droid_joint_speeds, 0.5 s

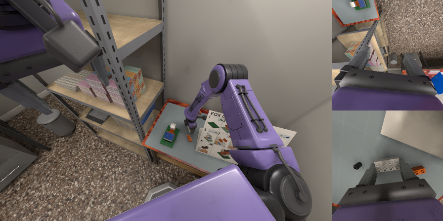R joints 112 13 -1 97 -35 -22 -49, 456 -341 21, -2 -13 -99, -99 16 0, 62. L joints 161 27 78 98 87 135 -135, 328 79 621, 26 14 -96, -45 89 1, 94. Torso joints 826. Base. Camera 122 -26 757, 59 -21 -78, -34 -94 0

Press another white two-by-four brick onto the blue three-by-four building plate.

[0.30, -0.04, 0.18, -0.14, 0.41, -0.59, 0.23, 0.44, 0.00, 0.00, 0.00, 0.00, 0.00, 0.00, 0.00, 0.00, 0.000, 0.000, 0.000, 0.000]
